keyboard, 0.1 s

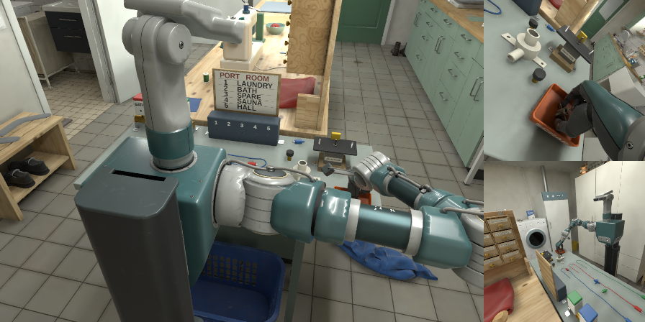R 324 658 729, 4 100 3, 23 -4 97, 18, tips 15 22 124, 15 68 125, 7 43 71, -10 40 63, -21 39 57. Base. Camera 1558, 0 58 82, 100 0 0

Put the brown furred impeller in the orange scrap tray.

> a1 r10 z3 thumb 0 2 0 middle 0 0 1 little -1 0 1
